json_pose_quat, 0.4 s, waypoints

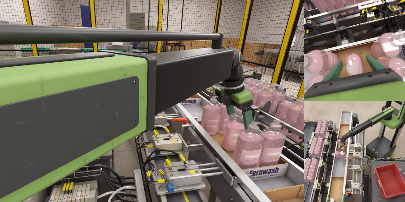R 961 -143 114, 26 -26 -93, -71 -71 0, 85. Camera 265 -194 425, 78 51 -36, 55 -83 3
{"arm": {"position": [0.961, -0.143, 0.114], "rotation": [0.073, 0.908, -0.376, 0.171], "gripper": 0.085}}

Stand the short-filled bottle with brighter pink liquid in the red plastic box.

{"arm": {"position": [0.961, -0.143, 0.099], "rotation": [0.074, 0.907, -0.376, 0.175]}}
